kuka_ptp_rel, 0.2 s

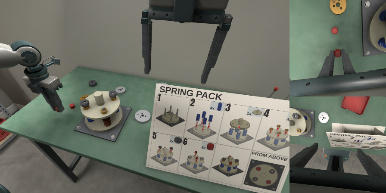R joints 145 9 -110 100 -37 77 -106, 440 44 338, 0 0 -100, 0 -100 0, 128. L joints -16 102 10 116 98 -79 28, 435 532 65, -1 0 -100, 0 -100 0, 22. Torso joints 638. Base. Head 17 41. Camera 134 28 521, 72 22 -66, 29 -96 0

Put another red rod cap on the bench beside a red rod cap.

R: PTP_REL {A1 0.01, A2 -0.05, A3 0.01, A4 -0.03, A5 0.01, A6 0.01, A7 0.02}
L: PTP_REL {A1 -3.27, A2 0.08, A3 -0.15, A4 -0.07, A5 -1.58, A6 3.05, A7 0.31}
L: GRIP(0.0)
